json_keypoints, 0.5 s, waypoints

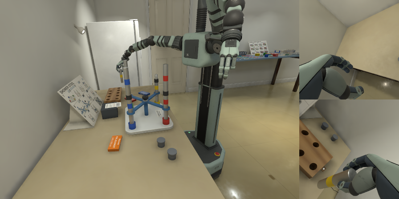R 472 -701 204, -1 0 -100, 95 -32 -1, 22, tips 12 21 104, 20 56 105, 5 57 105, -8 36 47. L 396 483 386, 0 0 -100, -76 -65 0, 45, tips 13 -10 104, 20 -69 105, 5 -68 105, -8 -33 55. Base. Camera 857 834 521, -39 -83 -40, -90 44 -5
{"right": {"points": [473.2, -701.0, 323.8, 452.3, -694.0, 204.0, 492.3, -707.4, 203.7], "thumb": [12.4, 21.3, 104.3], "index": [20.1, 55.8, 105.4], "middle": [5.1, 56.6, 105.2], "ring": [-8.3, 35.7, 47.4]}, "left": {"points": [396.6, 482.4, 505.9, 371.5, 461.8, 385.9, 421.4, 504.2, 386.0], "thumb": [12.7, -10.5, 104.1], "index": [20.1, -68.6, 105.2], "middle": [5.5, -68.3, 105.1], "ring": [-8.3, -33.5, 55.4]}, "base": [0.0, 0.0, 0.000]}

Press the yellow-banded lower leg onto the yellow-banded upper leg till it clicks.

{"right": {"points": [475.6, -697.1, 325.9, 461.5, -693.0, 206.0, 487.4, -701.7, 205.8], "thumb": [13.0, 29.6, 102.8], "index": [19.1, 50.9, 104.3], "middle": [5.3, 52.7, 103.7], "ring": [-8.2, 35.8, 47.4]}, "left": {"points": [398.2, 487.4, 503.0, 373.2, 466.4, 383.0, 423.0, 508.6, 383.0], "thumb": [12.3, -10.7, 104.1], "index": [20.1, -68.8, 105.2]}, "base": [-23.7, -35.3, 0.000]}
